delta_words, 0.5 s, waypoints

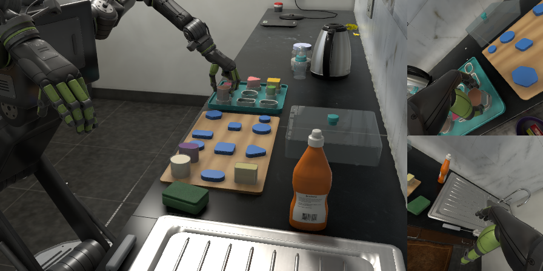R -247 311 737, 0 100 0, 87 0 -50, 96, tips 15 -12 123, 21 106 124, 4 106 125, -13 107 122, -28 104 102. L 63 540 1512, 0 100 0, -96 0 27, 40, tips 15 -19 124, 24 -74 125, 6 -75 126, -10 -43 56, -22 -41 51. Base. Camera 602, -1 43 90, 100 1 0

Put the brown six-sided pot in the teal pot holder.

R right 0t500500500 L down 11 away 1 tipaway 0 close 15t500489498i499505499m500506498r500501500l501500500 B500500500
